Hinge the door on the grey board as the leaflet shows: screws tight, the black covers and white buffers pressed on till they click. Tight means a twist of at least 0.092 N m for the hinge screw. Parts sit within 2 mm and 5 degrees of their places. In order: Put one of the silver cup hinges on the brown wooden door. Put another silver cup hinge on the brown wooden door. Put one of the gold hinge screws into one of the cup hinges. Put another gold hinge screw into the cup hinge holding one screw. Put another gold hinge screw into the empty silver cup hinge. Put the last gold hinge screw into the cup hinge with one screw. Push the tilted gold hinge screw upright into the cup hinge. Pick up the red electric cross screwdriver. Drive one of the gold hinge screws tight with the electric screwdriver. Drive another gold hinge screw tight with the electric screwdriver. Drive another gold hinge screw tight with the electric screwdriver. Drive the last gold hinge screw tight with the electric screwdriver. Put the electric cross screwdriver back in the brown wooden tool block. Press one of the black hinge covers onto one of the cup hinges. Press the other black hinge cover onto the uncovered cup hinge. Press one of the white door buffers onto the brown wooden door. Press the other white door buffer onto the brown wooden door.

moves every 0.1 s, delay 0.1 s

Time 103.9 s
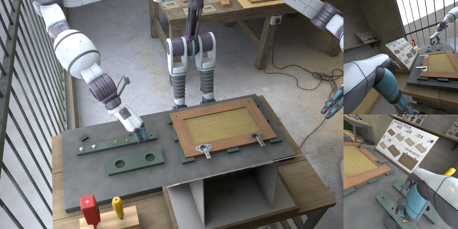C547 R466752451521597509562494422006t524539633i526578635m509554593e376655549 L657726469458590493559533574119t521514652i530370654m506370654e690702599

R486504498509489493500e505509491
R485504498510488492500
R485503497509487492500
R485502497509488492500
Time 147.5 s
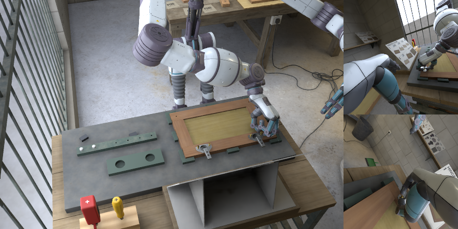C547 R593760460481591463562481423006t524540633i526579635m509554590e484663483 L657726468458590493559533574119t521514652i530370654m506370654e690702599

R501499500
R501498500m500500501
R500496500
R499495500
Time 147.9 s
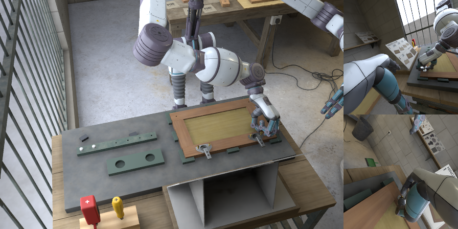C547 R594759460481591463562481423005t524539633i526577635m509554592e484663483 L657726468458590493559533574119t521514652i530370654m506370654e690702599

R498490499
R497485499e498488499
R496479499e496483499
R496475499e493483499
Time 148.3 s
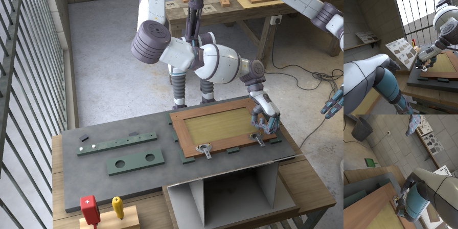C547 R592752460481591463561481423005t524540633i526577635m509554592e482658482 L657726468458590493559533574119t521514652i530370654m506370654e690702599

R496478499e494486499
R497485500
R498493499
R500497499
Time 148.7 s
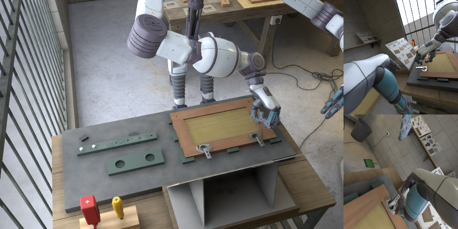C547 R591745460482591463561481423005t524540633i526577635m509554592e479654482 L657726469458590493559533574119t521514652i530370654m506370654e690702599

hold
hold
Ri500500501
Rt500496505i499504506m500501505
Rt500484515i497522517m499503523
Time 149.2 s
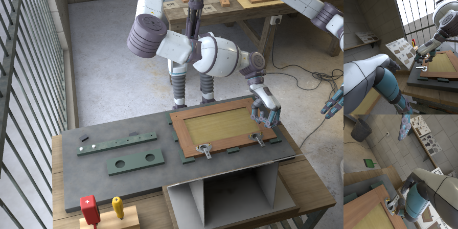C547 R591745460481591463561481423006t524539633i526577636m509554592e480654482 L657726469458590493559533574119t521514652i530370654m506370654e690702599

Rt499464521i499539519m497527551
Rt499458515i502546510m497566555
Rt500464504i505530501m498565537
Rt498479498i505513498m500545512
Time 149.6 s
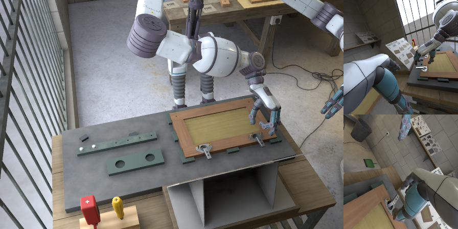C547 R591745460481591463561481423100t523496654i526626654m505608654e480654482 L657726468458590493559533574119t521514652i530370654m506370654e690702599

Ri504504499m501522500
Ri502502500m500511500
hold
hold
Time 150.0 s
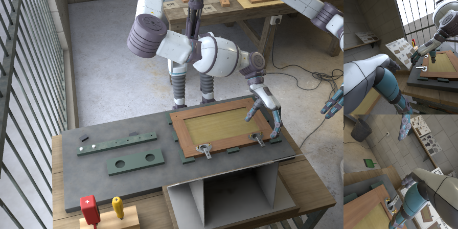C547 R591745460481591463562481423119t522487652i530630653m506629655e480654482 L657726469458590493559533574119t521514652i530370654m506370654e690702599

hold
R492498498t500506502i500498501m500499500
R483496495t500510501i500495501m500495499
R472493491t500512501i500492501m500492500e473492503
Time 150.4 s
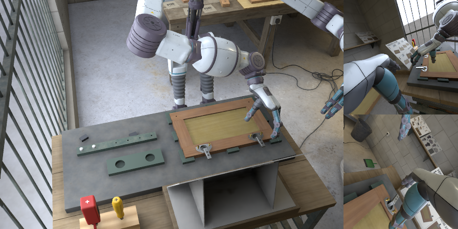C547 R589745459481591463562481423119t522489653i530629654m506629655e476653482 L658726468458590493559533574119t521514652i530370654m506370654e690702599

R462491488t500512500i500491500m500490500e464488504
R455489486t500510500i500490500m500489500e454487507
R450489485t500511500i500490500m500489500e449489510
R449487484t500505500i500489500m500489500e448487513
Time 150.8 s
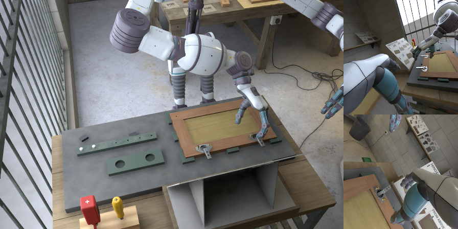C547 R572741454481591463562481423093t522504653i530616655m506617654e456648485 L657726469458590493559533574119t521514652i530370654m506370654e690702599

R449488485i500499500m500499500e449488516
R449488485t500504500i500499500m501500500e449490519
R449487484t499500500i500499500m500499500e450490522
R449488485t500502500i500496500m500495500e452491524
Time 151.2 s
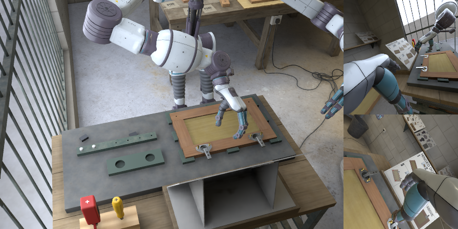C547 R549735447482591463562481424082t522509653i530611655m506612654e433643493 L657726468458590493559533573119t521514652i530370654m506370654e690702599

R449487484i500495500e453492526
R449488484i500499500m499500500e455493528
R449488484t500503500i500499500m500501500e457495529
R449487484t500499500m500499500e459495531
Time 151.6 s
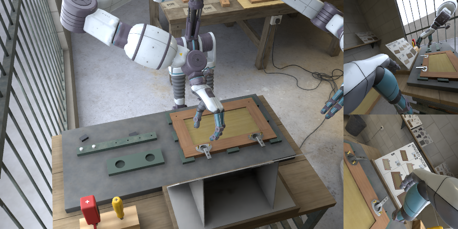C547 R527730440482591463562481423077t522510653i530607655m505608654e413640506 L657726468458590493559533574119t521514652i530370654m506370654e690702599

R448489485500501501500t500502500i500498500e461497532
R449486483t500499500i500499500m500499500e463498533
R449488484t500501500e466500533
R449489484t500499500m500498500e468506533
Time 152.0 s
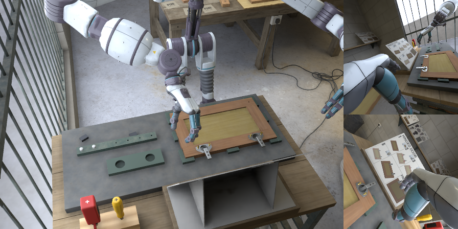C547 R504724434481591463561481423076t522511653i530606655m506607654e397640520 L657726469458590493559533574119t521514652i530370654m506370654e690702599

R450486482e470510533
R452489478501502499500e477507527
R454489472503503498500e486500518
R459489464504504497500e496495507
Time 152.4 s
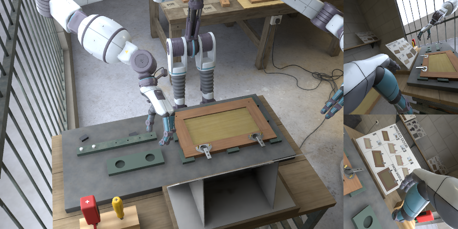C547 R482719425481591464560482422075t522510653i530606655m506606654e387642532 L657726469458590493559533573119t521514652i530370654m506370654e690702599

R465491458505506496500e504493496
R469491454506508495500e510490488
R470495453508508495500
R471492452507508495500
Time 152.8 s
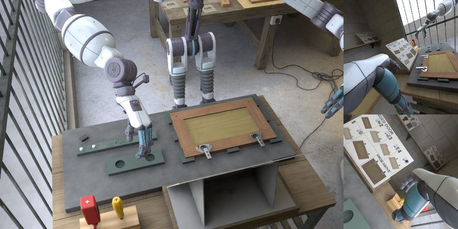C547 R467716407485595474551485415075t522510653i530606655m506606654e391638527 L657727469458590493559533574119t521514652i530370654m506370654e690703599

R472490452506508494500
R471493453507508495500
R471494452507508495500
R471493451507508495500e532500470
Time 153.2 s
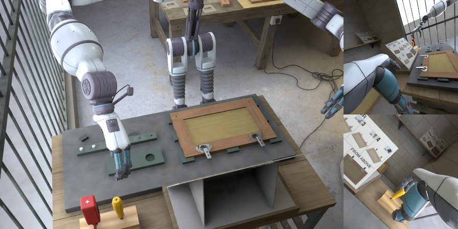C547 R454712387491599487540491409075t522510653i530606655m506606654e401637516 L657726469458591493559533574119t521514652i530370654m506370654e690702599

R471494452506508495500
R475494457505508496500
R478497465505507497500
R484497474503505498500
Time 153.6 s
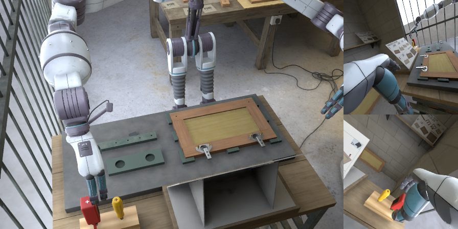C547 R442709366499600498527499404075t522510653i530606655m506606654e417641503 L657726468458591493559533574119t521514652i530370654m506370654e690702599

R490498484502503499500
R495499493
R499500498
hold
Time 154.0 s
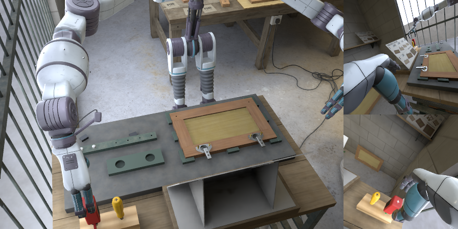C547 R439708361500600501525500403075t522510653i530606655m506606654e424643498 L657726468458590493559533574119t521514652i530370654m506370654e690702599

hold
R499507499500501500500
R499514498500502500500
R499523498500503500500
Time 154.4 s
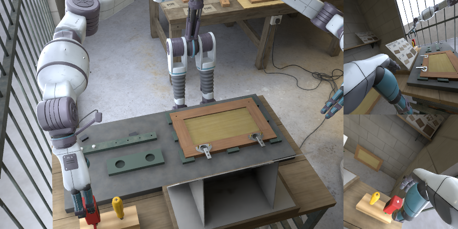C547 R439710361500600500524500403075t522510653i530606655m506606654e424645498 L657726469458590493559533574119t521514652i530370654m506370654e690702599

R499529498500503500500t500501500i500499500m500498500e503509499
R500532500t500505500i500495500m500495500e503511498
R501530500t500508500i500492500m500492500e502513498
R500529500t500510500i500495500m500495500e503514498
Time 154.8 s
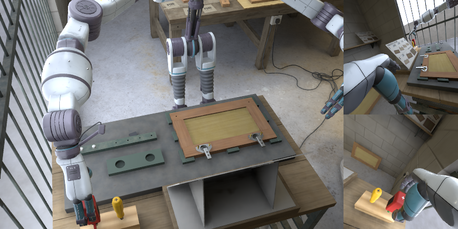C547 R439722361500600501521501402070t522512653i530603655m506603655e425650497 L657726468458590493559533574119t521514652i530370654m506370654e690702599

R500527500t500504500i500495500m500495500e504514498
R500520499t500503500i500496500m500496500
R500514500i500498500m500499500
R500508501t500510499i500493499m500497499
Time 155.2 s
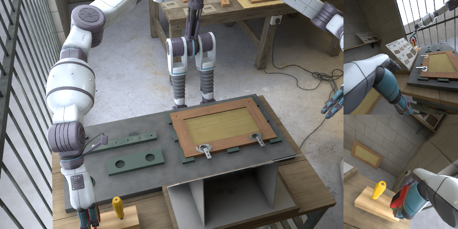C547 R439733361500600500521500402057t522519653i530597655m506596655e427655496 L657726468458590493559533573119t521514652i530370654m506370654e690702599

Rt500501500i500499500m500499500
Rt500505500i500496500m500497500
Rt500499500i500499500m500499500
Rt500504500i500495500m500496500
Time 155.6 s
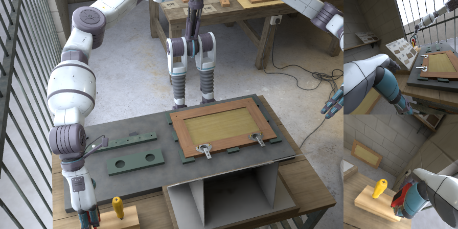C547 R439734361500600500521500402050t522524653i530593655m506594654e427655496 L657726469458590493559533574119t521514652i530370654m506370654e690702599

Rt500504500i500495500m500495500
hold
Rt500504500i500495500m500495500
Rt499499500i500495500m500495500
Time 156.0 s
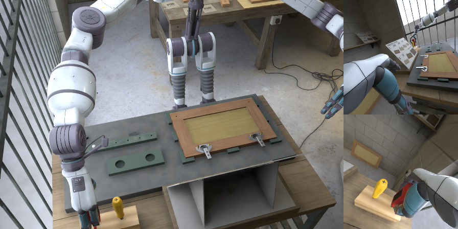C547 R439734361500600500521500402041t522527653i530588655m506589654e427655496 L657726468458590493559533574119t521514652i530370654m506370654e690702599

Ri500495500m500495500
Rt500506499i500498500m500499500
Rt501519496i500493498m500498499
Rt502529493i500488496m500495498
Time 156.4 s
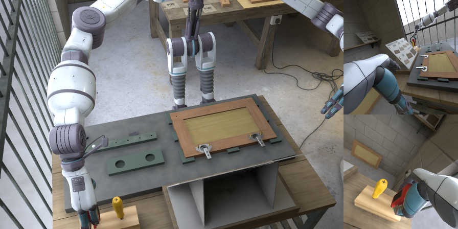C547 R439734361500600500521500402039t522526653i530585655m506587655e427655496 L657726468458590493559533574119t521514652i530370654m506370654e690702599

Rt502528493i500484495m500492497
Ri500482495m500490497
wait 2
R500498500
R500495500
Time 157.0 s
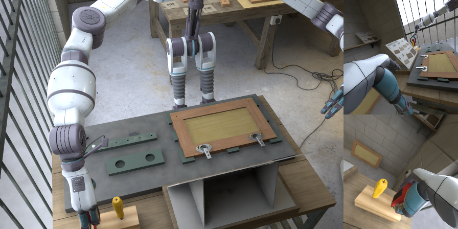C547 R439734361500600501521501402036t522529653i530585654m506587654e427655496 L657726468458590493559533574119t521514652i530370654m506370654e690702599

R500491500
R500486500
R501481500
R501477500
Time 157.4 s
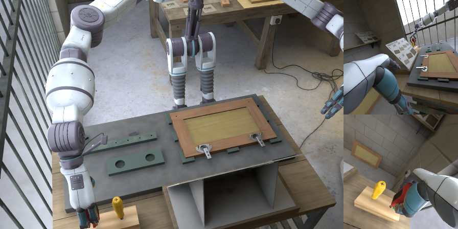C547 R438729361500600500521500402036t522529653i530585654m506587654e426652497 L657726468458590493559533574119t521514652i530370654m506370654e690702599

R500474500
R500473500e498485502
R500475501e498485502
R501478501e497488502
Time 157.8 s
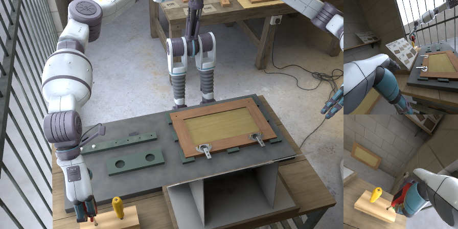C547 R439718361500600500521500402036t522529653i530585654m506587654e425647498 L657726468458590493559533574119t521514652i530370654m506370654e690702599

R500483504e494490504
R499486509
R497488520
R496495534
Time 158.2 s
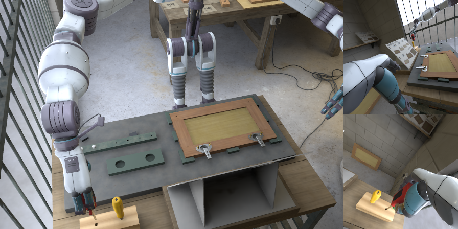C547 R439712365500600500521500402036t522529653i530585654m506587654e418642502 L658726468458590493559533574119t521514652i530370654m506370654e690702599

R496499546500500500500e454486537
R499497551e455487539
R508497551500499499500t503527493e461491537
R519500548501498500500
